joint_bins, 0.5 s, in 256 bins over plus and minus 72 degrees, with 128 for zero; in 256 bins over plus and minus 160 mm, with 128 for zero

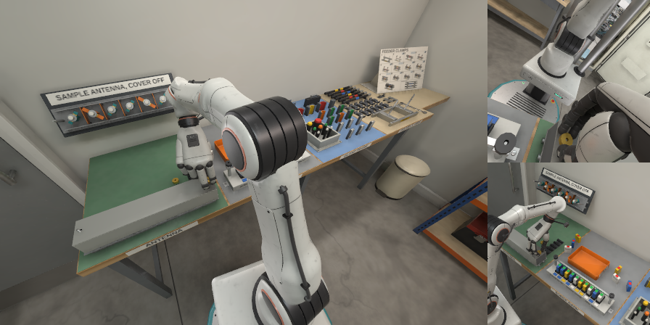R joints -14 19 89 -42 138 145, 462 119 105, -1 -2 -100, -100 6 1, 16, tips 19 48 177, 34 84 178, 9 88 178, -14 61 79, -31 59 72. Torso joints 394. Base. Camera 19 131 611, 67 -23 -71, -32 -95 0

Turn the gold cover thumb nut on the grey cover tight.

136 125 132 150 115 158 3 130 127 128 128 128 128 127 128 128 128 128 128 128 128 128 128 128 128 128
